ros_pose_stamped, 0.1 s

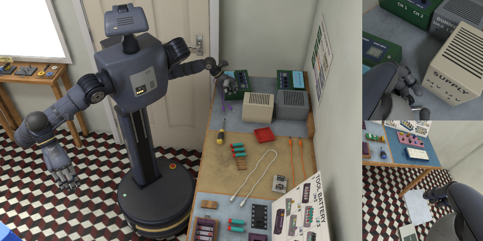R 378 -475 384, 0 0 -100, 100 0 0, 96, tips 15 -12 123, 21 106 124, 4 106 125, -13 107 122, -28 104 102. L 193 485 122, 62 -24 -74, 0 -95 31, 10, tips 17 -28 106, 18 -64 107, 6 -43 74, -10 -40 66, -21 -39 60. Base. Camera 1248 -531 1311, -62 39 -68, 59 81 -7
right_pose: {position: {x: 0.3785, y: -0.4746, z: 0.3838}, orientation: {x: -0.707, y: -0.707, z: 0.000, w: 0.000}}
right_gripper: {position: 0.0960}
right_thumb: {thumb_x: 0.0149, thumb_y: -0.0120, thumb_z: 0.1231}
right_index: {index_x: 0.0211, index_y: 0.1057, index_z: 0.1242}
right_middle: {middle_x: 0.0039, middle_y: 0.1063, middle_z: 0.1253}
right_ring: {ring_x: -0.0125, ring_y: 0.1067, ring_z: 0.1216}
right_little: {little_x: -0.0282, little_y: 0.1044, little_z: 0.1022}
left_pose: {position: {x: 0.1931, y: 0.4847, z: 0.1222}, orientation: {x: 0.932, y: 0.049, z: 0.327, w: 0.147}}
left_gripper: {position: 0.0103}
left_thumb: {thumb_x: 0.0174, thumb_y: -0.0282, thumb_z: 0.1063}
left_index: {index_x: 0.0177, index_y: -0.0636, index_z: 0.1071}
left_middle: {middle_x: 0.0063, middle_y: -0.0433, middle_z: 0.0739}
left_ring: {ring_x: -0.0098, ring_y: -0.0401, ring_z: 0.0658}
left_little: {little_x: -0.0212, little_y: -0.0394, little_z: 0.0596}
base: {forward: 0.0000, left: 0.0000, turn_left: 0.000}

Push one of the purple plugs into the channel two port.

right_pose: {position: {x: 0.3787, y: -0.4742, z: 0.3841}, orientation: {x: -0.707, y: -0.707, z: 0.000, w: 0.000}}
left_pose: {position: {x: 0.1946, y: 0.4788, z: 0.1054}, orientation: {x: 0.928, y: 0.061, z: 0.338, w: 0.144}}
left_gripper: {position: 0.0057}
left_thumb: {thumb_x: 0.0174, thumb_y: -0.0292, thumb_z: 0.1063}
left_index: {index_x: 0.0177, index_y: -0.0657, index_z: 0.1081}
left_middle: {middle_x: 0.0063, middle_y: -0.0433, middle_z: 0.0749}
left_ring: {ring_x: -0.0099, ring_y: -0.0401, ring_z: 0.0668}
left_little: {little_x: -0.0212, little_y: -0.0384, little_z: 0.0596}
